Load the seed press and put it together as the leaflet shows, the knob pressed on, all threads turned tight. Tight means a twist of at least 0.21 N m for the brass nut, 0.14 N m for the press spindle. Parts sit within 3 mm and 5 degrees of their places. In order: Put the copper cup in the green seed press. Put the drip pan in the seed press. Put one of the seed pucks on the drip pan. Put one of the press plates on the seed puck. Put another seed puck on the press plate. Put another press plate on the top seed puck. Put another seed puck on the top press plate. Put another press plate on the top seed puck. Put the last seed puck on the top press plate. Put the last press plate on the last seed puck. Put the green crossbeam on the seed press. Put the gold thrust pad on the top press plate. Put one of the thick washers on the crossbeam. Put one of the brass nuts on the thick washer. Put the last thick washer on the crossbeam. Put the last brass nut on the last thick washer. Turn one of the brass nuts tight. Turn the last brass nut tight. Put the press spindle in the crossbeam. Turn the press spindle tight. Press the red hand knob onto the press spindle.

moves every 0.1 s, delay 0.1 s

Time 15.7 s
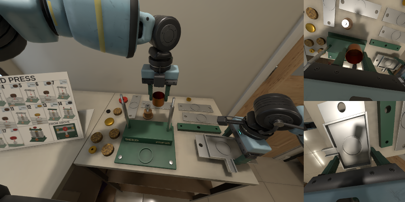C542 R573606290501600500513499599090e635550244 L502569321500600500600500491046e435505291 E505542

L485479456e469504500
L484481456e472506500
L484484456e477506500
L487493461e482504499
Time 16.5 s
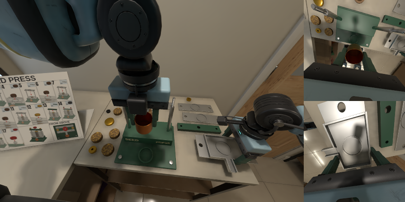C542 R573606290501600501513499599090e635550244 L491564289500600501600500491046e415504288 E505542

L499548497500500500500e504517511
L500551500e507517511
L500551500
L500549499
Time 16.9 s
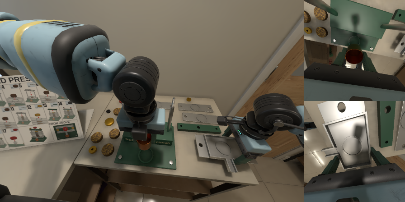C542 R573606291501600501513499599090e635550244 L491586288499600501600501491046e416512293 E505542

L500546500
L500536500
L500524500
L500512500e503504502
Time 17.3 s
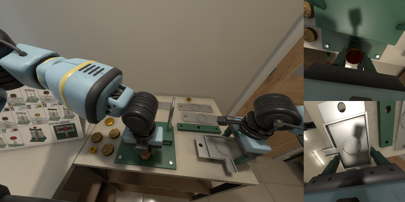C542 R573606290501600500513499599090e635550244 L491604288499600500600501491046e420522298 E505542

hold
hold
hold
L499503500501500500500
L500506501502500500500
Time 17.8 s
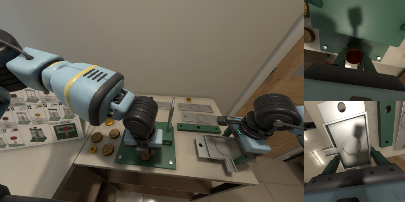C542 R573606291501600501513499599090e635550244 L491606288499600501600501491046e420523298 E505542

L500507501
L500507500501500500500
L500507500
L500506500
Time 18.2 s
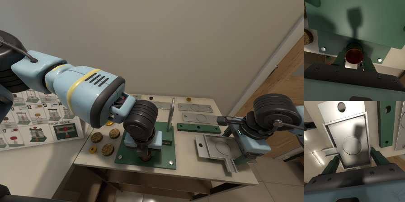C542 R573606291501600500513499599090e635550244 L490609288499600503600501491046e421524299 E505542

hold
hold
R500486500 L500503500500500500515
R500471500
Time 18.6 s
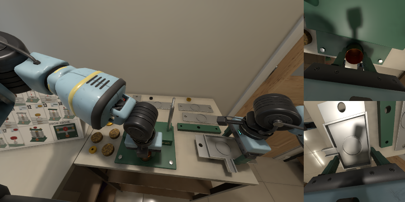C542 R573606291501600501513499599090e635550244 L491610289500600503600501491046e422525299 E505542

R499458500e500483500
R498450501500499501500e497478503 L500498499
R493446502 L499488499501500500500
R487447503 L498476501
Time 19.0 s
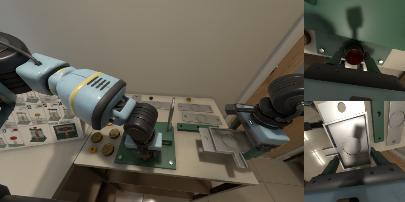C542 R573589291500600501513499599090e634543244 L491610288500600503600501491062e422525299 E505542

R480450505 L494465502501500500500e487479490
R473454507 L488460504502500500503e480475486
R467458508 L478463507502500500500
R462461510e472468526 L469470510502500500500
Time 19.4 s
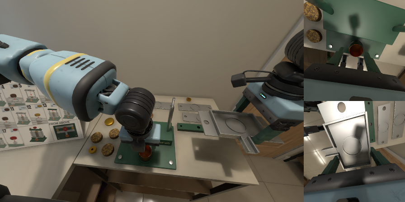C542 R565567292500600500512500599090e628534253 L488596289500600505600501491065e416517295 E505542

R459465511e468462522 L462480512
R458467511501499500500e465467522 L457487514501500500500
R456472511e462476524 L454496515502500500500
R453477512e459480524 L454503515
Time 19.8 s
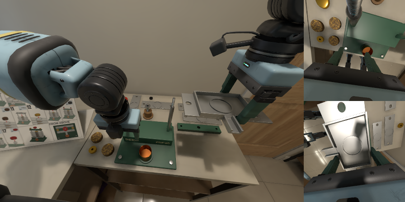C542 R548552297500600501511499599090e614520264 L472586294500600507600500491065e397514287 E505542

R450485513e456484523 L456512514502500500500
R448492514500499501500e455488521 L457518514
R448500513e455493520 L459523513502500501500
R449505513e455496518 L461526513
